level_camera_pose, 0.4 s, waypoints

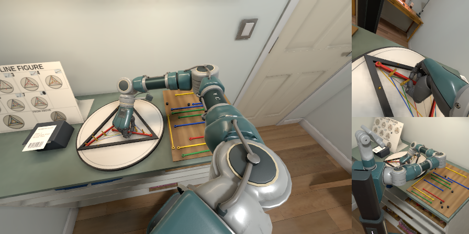R -217 495 293, -1 99 -11, -24 -11 -96, 0, tips 18 37 106, 19 54 108, 7 43 66, -10 40 59, -20 38 54. Base. Head -45 51. Camera 517, 0 78 62, 100 0 0
R446624323499599489476489404000t500500500i500500500m500500500r500500500l500500500 B500500500 E500500

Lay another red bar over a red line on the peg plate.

R446625323499599489476489404000t501513492i502487492m500500501l500500501 E501500
